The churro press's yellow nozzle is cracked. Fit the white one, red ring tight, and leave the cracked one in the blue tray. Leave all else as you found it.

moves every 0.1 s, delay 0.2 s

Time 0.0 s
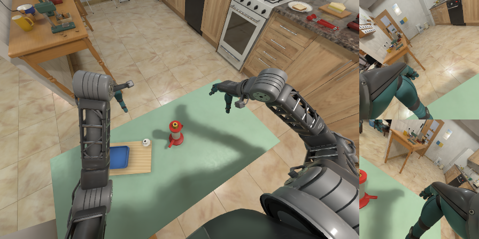C564 R546615332500600501449499586096t515488623i521606624m504606625r487607622e632608275 L436610328500600501551501414096t515512623i521394624m504394625r487393622e432616236

hold
R500499500 L500499500
R500495500e500495500 L500495500e500495500
R500489500e500489500 L500489500e500489500
R500484500e500484499 L500484500e500484500
R500480500e500481500 L500480500e500480500
R500476500e500477502 L500476500e500477501
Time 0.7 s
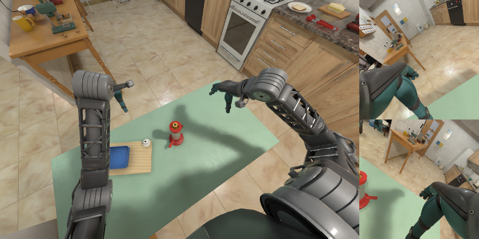C564 R548612332500600501450499587096t515488623i521606624m504606625r487607622e633606274 L438608329500600501551501414096t515512623i521394624m504394625r487393622e433614237

R500473500e500476503 L500473500e500476502
R500476500e500477502 L500476500e500477501
R500479500e500479500 L500479500e500478500
R500480500e500479500 L500480500e500479500
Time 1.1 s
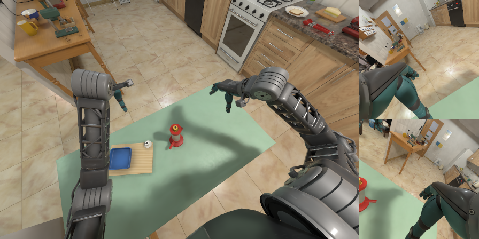C564 R546613330500600501450499586096t515488623i521606624m504606625r487607622e632607273 L436608327500600501551501414096t515512623i521394624m504394625r487393622e432615236

R500479500e500479500 L500479500e500479500
R500478500e500478501 L500477500e500478501
R500479500e500479500 L500479500e500479500
R500480500e500480499 L500481500e500480500
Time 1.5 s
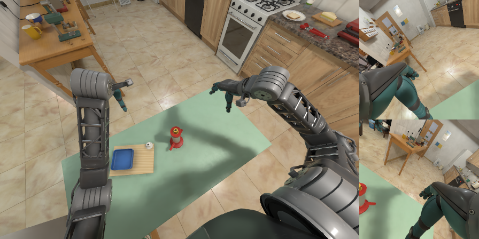C565 R546611327500600501450499587096t515488623i521606624m504606625r487607622e631605271 L436606324500600501551501414096t515512623i521394624m504394625r487393622e431613233

R500480500e500480500 L500480500e500479500
R500480500e500480500 L500479500e500479500
R500479500e500479500 L500479500e500479500
R500480500e500479499 L500480500e501480499
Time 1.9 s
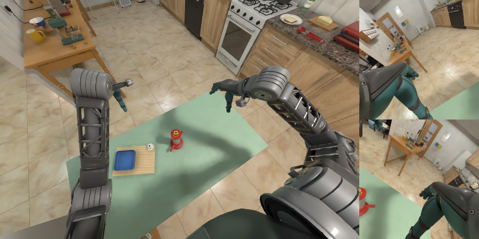C564 R547611330500600501450499587096t515488623i521606624m504606625r487607622e633605274 L438606328500600501551501414096t515512623i521394624m504394625r487393622e432614237

R500478500e500478500 L500478500e500478500
R500478500e500478500 L500478500e500478500
R500478500e500478500 L500478500e500478500
R500479500e500479500 L500479500e500479500
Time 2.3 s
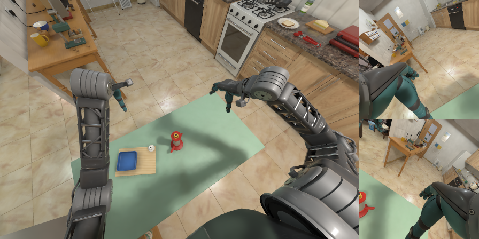C563 R545611332500600501450499587096t515488623i521606624m504606625r487607622e631605275 L436606329500600501551501414096t515512623i521394624m504394625r487393622e431613238

R500480500e500480500 L500480500e500479500
R500479500e500479500 L500479500e500479500
R500479500e500479500 L500479500e500479500
R500482500e500480498 L500482500e500480499
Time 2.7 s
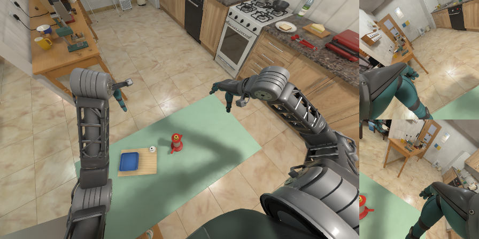C563 R547611329500600501450499587096t515488623i521606624m504606625r487607622e632605272 L437606327500600501550501414096t515512623i521394624m504394625r487393622e432613235

R500487500e500483496 L500487500e500484497
R500492500e500489497 L500492500e500490498
hold
hold
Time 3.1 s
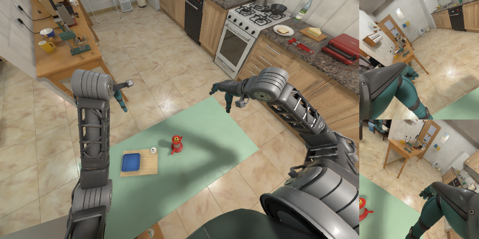C564 R547613328500600501451499587096t515488623i521606624m504606625r487607622e632607269 L437609327500600501549501413096t515512623i521394624m504394625r487393622e431615235

hold
L500499500
hold
B500500498
B498500489
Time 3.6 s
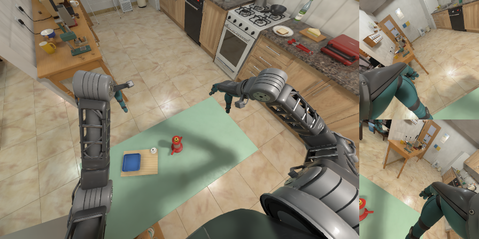C564 R546615330500600501450499587096t515488623i521606624m504606625r487607622e631608272 L436611328500600501550501414096t515512623i521394624m504394625r487393622e431617236

R500500500 B495500474
B491500458
B489500445
B487499435
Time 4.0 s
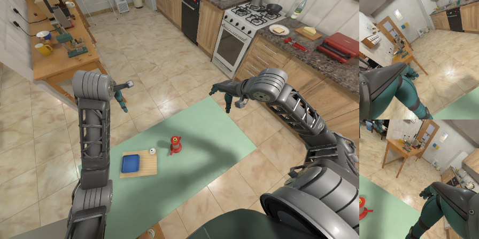C564 R543612330500600501449499586096t515488623i521606624m504606625r487607622e629605273 L433607327500600501551501414096t515512623i521394624m504394625r487393622e429614235

B486498429
B485498428
B486497432
B488496440
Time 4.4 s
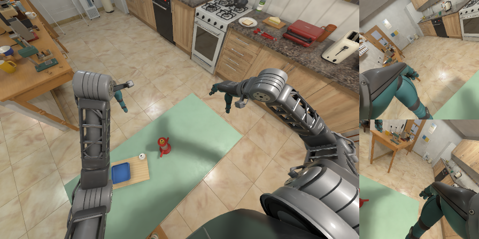C564 R547610327500600501452499588096t515488623i521606624m504606625r487607622e631604267 L437606326500600501549501413096t515512623i521394624m504394625r487393622e431612234

B491497451
B494498465
B497499482
hold
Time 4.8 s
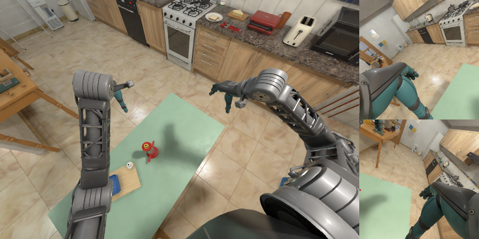C564 R547615328500600501452499588096t515488623i521606624m504606625r487607622e630609268 L437611328500600501549501413096t515512623i521394624m504394625r487393622e429617236

hold
hold
hold
hold
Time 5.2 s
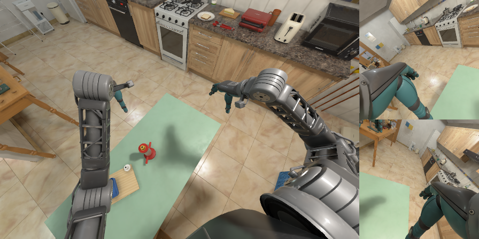C564 R549612331500600501450499587096t515488623i521606624m504606625r487607622e635605273 L440607329500600501551501414096t515512623i521394624m504394625r487393622e435613237

hold
Lr500503501
Li501500500m501500500r500525500
Li502500500m502500500r501555484
Li502500500r502559458
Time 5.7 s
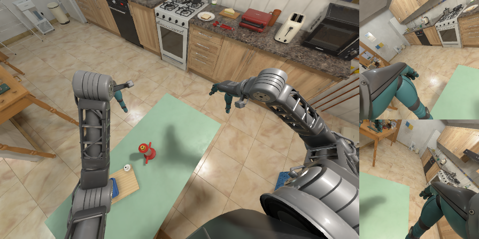C564 R550612331500600501450499587096t515488623i521606624m504606625r487607622e635605273 L440607329500600501550501414096t515512623i521394624m504394625r487394622e435614237

Lr502537446
Lr501511464
Lr501501485
Lr501500496
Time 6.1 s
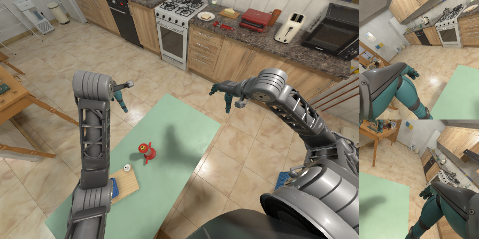C564 R550612331500600501450499587096t515488623i521606624m504606625r487607622e635605273 L440607329500600501551501414096t515512623i523394624m506394625r489459582e435614237

R498502499500500501500t500506501i500494501m500493500r500493500 L500501499500501500500t500494501i501509501m500507500
R490510496498501504500t500512501i500488501m500488500r500488500 L501507496500505500500t500488501i500515501m500512500e490503492
R482519493496501508500t500508501i500493501m500488500r500488500 L501514492500510500500t500487501m500512500e480505484
R473528490494501512500t500505500i500495500m500495500r500495500 L501521488500515500500t500494500i500504500m500505500e473506477
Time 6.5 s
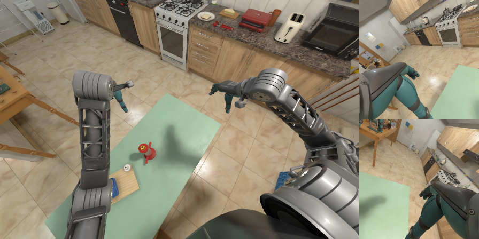C564 R549612331499600501450499587096t515489623i521604625m504605625r488605622e635605273 L440607329500600501550501413096t515511623i523397625m506395625r490460567e435614236

R469533488493502514500t500502500i500499500r500497500 L502525486500518500500t500495500i500501500m500505500e471507473
R466536487493502515500t500513501i500493501m500498500 L502527486500519500500t500495500i500503500m500503500r500500499e478510473
R466536487493502516500t500502500i500501500m500499500 L503527486500519499500t500486501i500508501m500507500r500500497e486513474
R466536487493503516500t500513501i500493501m500495500 L503526485500520499500t500499500i501500500m500501500r499500500
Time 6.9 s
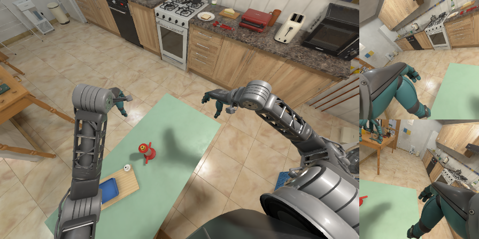C564 R539623327484598493452499588080t515499624i521594626m504594625r488594622e632612269 L441615324499600501532501405076t515499624i523408625m506407625r490459567e425616228

R466536487493503516500t500496499i500501499m500499500 L502526485500520500500t500503500i500498500r500500501
R466536487494502516500i500500499 L502527486500519500500
R466536487494502515500t500493499 L503527486500519499500
R466537487493502515500 L503527485500519499500
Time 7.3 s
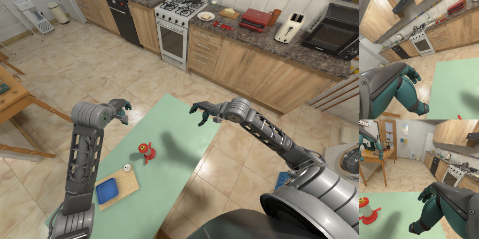C564 R523638321462591484455497589067t515508625i521589626m504591625r488593622e626624260 L442626318500600501504501400068t515494625i524411626m506410625r490460566e419621217

R465537487493502516500 L502526486500519500500
R466537488493502516500 L503527486500519500500
R466537487493503515500 L503527486500519500500
R466537487493503515500 L503526486500519500500
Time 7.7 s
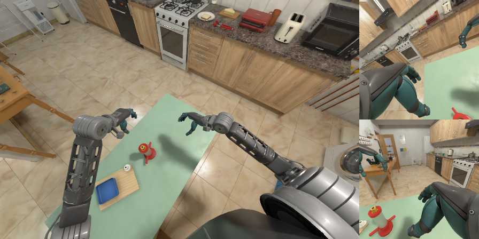C564 R508653316442578477458496591075t515502624i521592625m504592625r488593622e617633249 L443638312500600501476501403071t515496625i523410626m506410625r490459566e417624208

R466537487493502515500 L503526486500519500500
R466537487493502515500 L503527486500519500500
R467535487493502515500 L503526486500518500500
R474528490495502512500 L502520489500514500500
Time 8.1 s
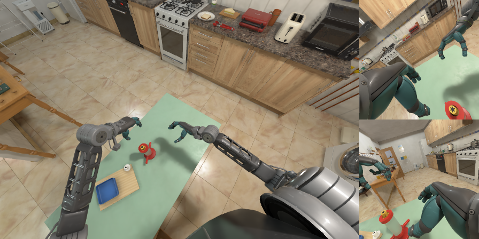C564 R493669310426561471462497592075t515502624i521592625m504592625r488593622e608639244 L445649306500600500450500414071t515496625i523410626m506410625r490459566e415626202

R482520494497501508500 L502514493500510499500
R485515494497501506500 L502511494500509499500
R486517495497501506500e491502512 L501511494499508500500
R484520494496501506500e475511486 L501512493499509500500
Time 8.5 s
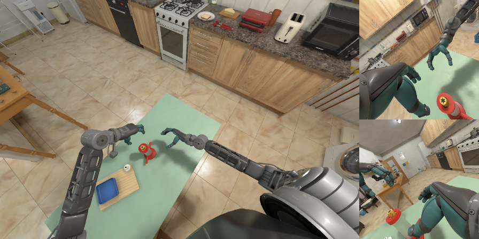C564 R481680306416545469464497593075t515502624i521592625m504592625r488593622e603640249 L446658301500600501432501426071t515496625i523410626m506410625r490459566e414627198

R480522494496501508500e456517463 L502515492500511500500
R476525490495501510500e446516459 L501518489500513500500
R477524491496502510500e448510470 L502517490500512500500
R481520494497502508500 L502515493500510500500
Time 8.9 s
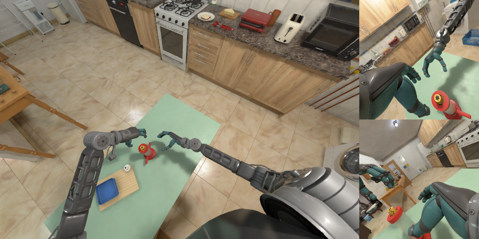C564 R473688303412534468466499594075t515502624i521592625m504592625r488593622e593644245 L446663298500600500423500437071t515496625i523410626m506410625r490459566e414627197

R487513495498501506500 L501510495500507500500
R494506497
hold
hold
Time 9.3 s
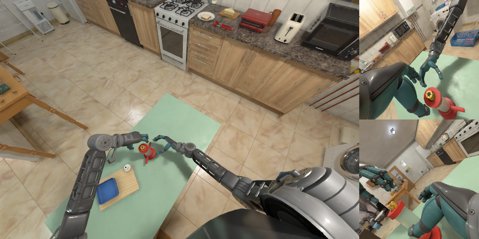C564 R465696300408521468467500595075t515502624i521592625m504592625r488593622e574647236 L447670294500600500414500449071t515496625i523410626m506410625r490459566e415627197

hold
R498501499 L501501500
R490505496 L504507498
R480509493e483500503 L507512496500504500500
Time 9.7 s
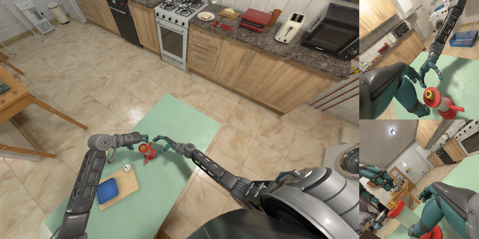C564 R465696300407520468467500595075t515502624i521592625m504592625r488593622e574647235 L447670294500600500414500449071t515496625i523410626m506410625r490459566e414627197

R472509490e481499508 L505510496500523500500
R470508490e482499510 L503503499500543500500
R470507491e480498510 L501498502501554500500
R470507490e479498510 L501499501500556500500
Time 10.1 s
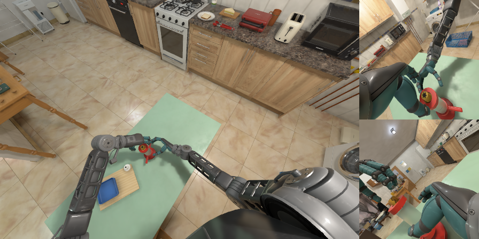C564 R458699297407520468467500595075t515502624i521592625m504592625r488593622e568647237 L449674293500600500408500461071t515496625i523410626m506410625r490459566e415627199

R473506489e480497508 L501499500500556500500
R477505492e482497507 L501499500500556500500
R482504494e485497506 L502498501500557500500e513470544
R486504495e488497506 L501498501500553500500e508464539
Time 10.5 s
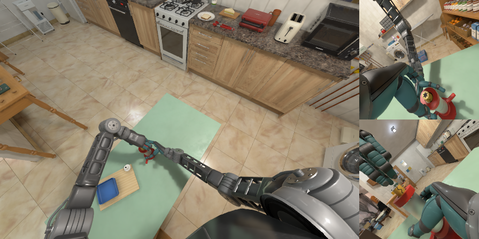C564 R445702293407520468468500595075t515502624i521592625m504592625r488593622e559646241 L449674293500600501408500538071t515496625i523410626m506410625r490459566e418619219

R492502497 L499498501500533501500
L498500500499512501500
R500501499 L500501499
L501500500500500500500
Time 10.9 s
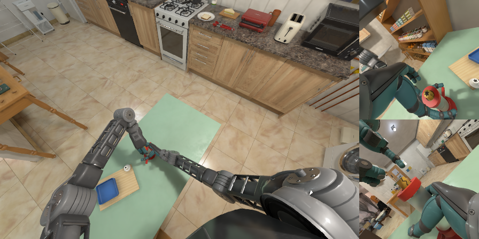C564 R439703291407520468468500595075t515502624i521592625m504592625r488593622e553645243 L449673293500600501454500589071t515496625i523410626m506410625r490459566e422607233

hold
Rt500506500i500494500m500495500r500495500
hold
Ri500494500m500495500r500495500
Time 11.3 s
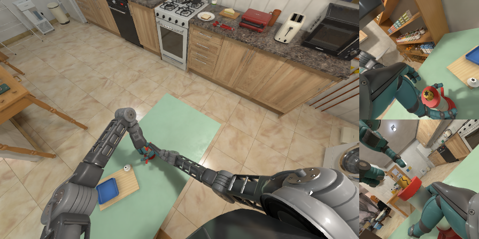C564 R439704291407521468468500595075t515502624i521592625m504592625r488593622e553645243 L449673293500600500455500589071t515496625i523410626m506410625r490459566e422607234

Rt500505500i500494500m500495500r500495500
Rt500505500i500494500m500495500r500495500
Rt500505500i500495500m500495500r500495500
Rt500504500i500495500m500495500r500495500
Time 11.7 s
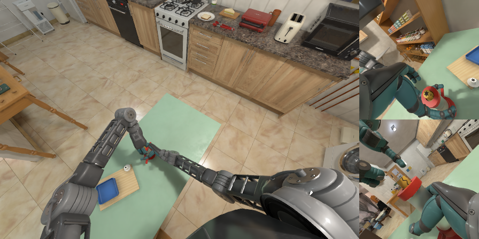C564 R439704291407521468468500595062t515508624i521585625m504586625r488587622e553645243 L449673293500600500455500589071t515496625i523410626m506410625r490459566e422607234

Rt500504500i500495500m500495500r500495500
Rt500504500i500495500m500495500r500495500
Rt500504500i500495500m500495500r500495500
Rt500504500i500495500m500495500r500495500
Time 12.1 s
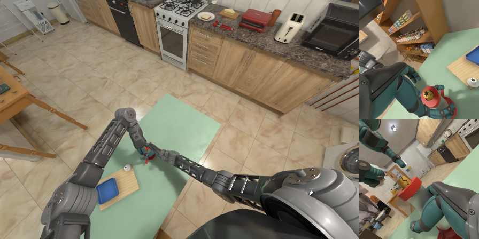C564 R439704291407521468468500595050t515514624i521578625m504579625r488580622e553645243 L449673293500600500455500589071t515496625i523410626m506410625r490459566e422607234

Rt500504500i500495500m500495500r500495500
Rt500504500i500496500m500495500r500495500
Rt500504500i500496500m500495500r500495500
Rt500504500i500501500m500495500r500495500
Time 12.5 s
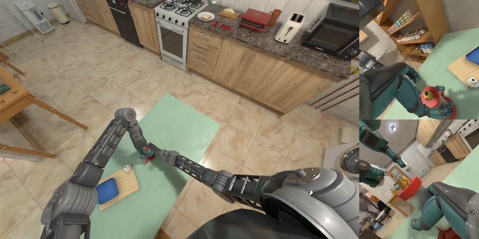C564 R439704291407521468468500595039t515518624i521571625m504573625r488574622e553645243 L449673293500600500455500589071t515496625i523410626m506410625r490459566e422607234

Rt500504500m500495500r500495500
Rt500504500m500495500r500495500
Rt500504500m500495500r500495500
Rt500504500m500495500r500495500
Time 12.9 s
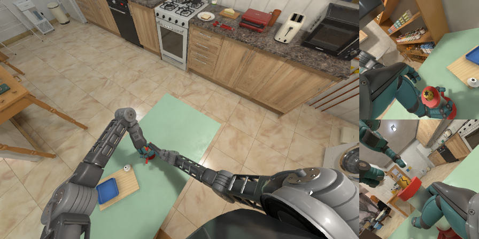C564 R439704291407521468467500595031t515523624i521571625m504567625r488567622e553645243 L449673293500600500455500589071t515496625i523410626m506410625r490459566e422607234

Rt500505500m500495500r500495500
Rt500505500m500495500r500500499
Rt500504500m500495500r500501500
Rt500504500m500495500
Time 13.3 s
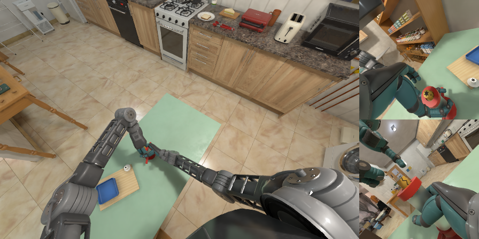C564 R439704291407521468468500595023t515528624i521571625m504561626r488562622e553645243 L449673293500600500455500589071t515496625i523410626m506410625r490459566e422607234

Rt500504500m500494500
Rt499504500m500495500
Rt500506498i500496499m500498498r500498499
Rt502521492i500488497m500494496r500496499
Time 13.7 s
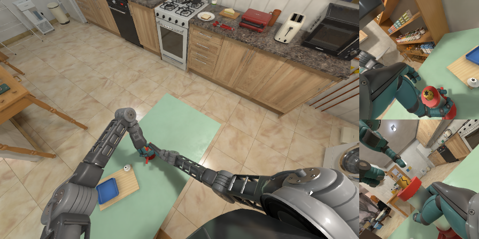C564 R439704291407521468468500595015t515533625i521571625m504554626r488563622e553645243 L449673293500600500455500589071t515496625i523410626m506410625r490459566e422607234

Rt504533484i499481495m501490494r500495498
Rt504532484i499483495m501490495r501494498
Rt503527486i500488496m501490495r501494498
Rt503525488i500490497
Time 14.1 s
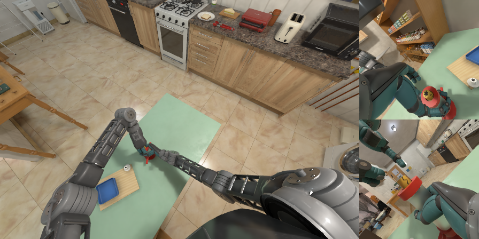C564 R439704291407521468468500595000t516541621i520562623m505551623r487561621e553645243 L449673293500600500455500589071t515496625i523410626m506410625r490459566e422607234

Ri500491498
Rm499493497
hold
hold
L499509499e499496502
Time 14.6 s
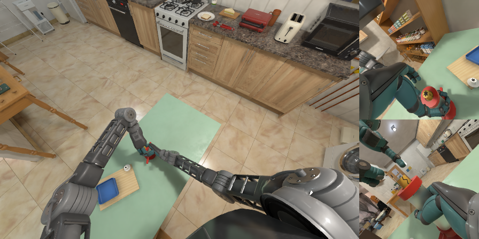C564 R439704291407520468468500595000t516541621i521561622m505550623r488560620e553645243 L449673293500600500455500589071t515496625i523410626m506410625r490459566e422607234

L499519498e500496503
L498522498e503500503
L499520499
L500518500
